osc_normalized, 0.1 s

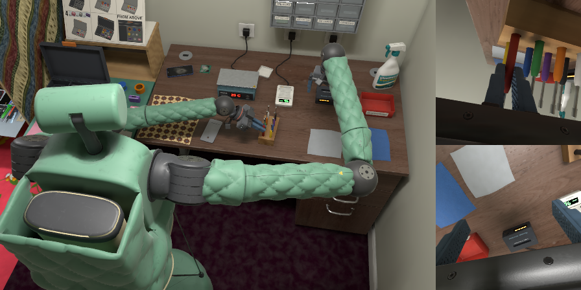R 724 -649 430, 0 0 -100, 21 98 0, 110. L 634 -414 261, 0 -82 -57, 100 0 0, 11. Base. Camera -483 -491 1673, 57 15 -81, 19 -98 -5

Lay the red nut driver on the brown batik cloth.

[0.000, 0.000, 0.000, 0.000, 0.000, 0.000, -1.00, -0.001, 0.004, 0.034, 0.000, 0.000, 0.000, 1.00, 0.000, 0.000, 0.000]
